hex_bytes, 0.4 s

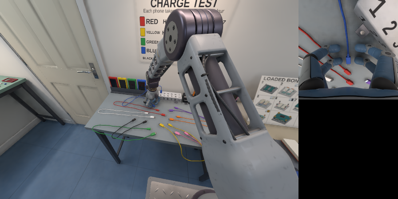R 24 564 557, 0 100 0, 82 0 57, 31, tips 18 -24 130, 18 23 131, -18 22 130, -18 -22 130. Base. Head 9 42. Camera 1415, 0 67 74, 100 0 0

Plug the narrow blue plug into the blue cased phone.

8007FE850800800800D908008458048007B78028007C97FF8008377FF800800800800800
